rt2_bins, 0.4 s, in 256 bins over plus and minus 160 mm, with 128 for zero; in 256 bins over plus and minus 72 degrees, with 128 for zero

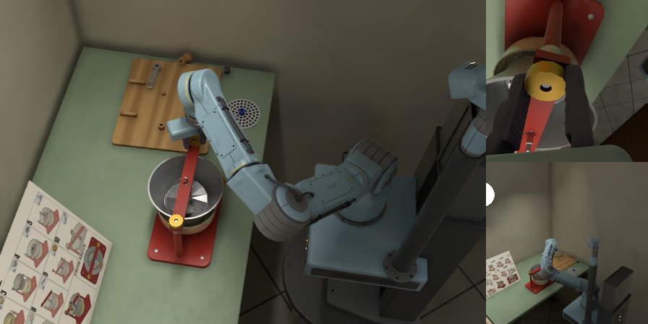R 492 44 190, 0 0 -100, -87 -49 0, 31. Base. Camera 324 932 1473, 4 -55 -84, -99 -13 4

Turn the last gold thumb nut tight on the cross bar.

0 128 128 128 128 128 128 99 128 128 128
